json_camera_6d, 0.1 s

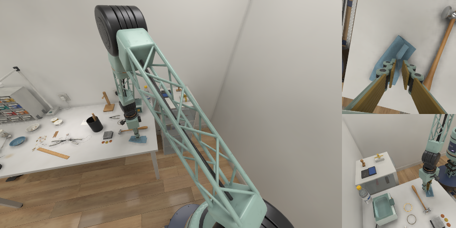R -288 189 985, 0 74 67, -34 -63 70, 19. Camera 829, 0 -74 -67
{"arm": {"position": [-0.288, 0.189, 0.985], "rotation": [-0.941, 0.229, -0.250, -0.339, -0.634, 0.695], "gripper": 0.019}}

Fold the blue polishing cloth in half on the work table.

{"arm": {"position": [-0.288, 0.190, 0.985], "rotation": [-0.941, 0.229, -0.249, -0.338, -0.634, 0.696], "gripper": 0.000}}
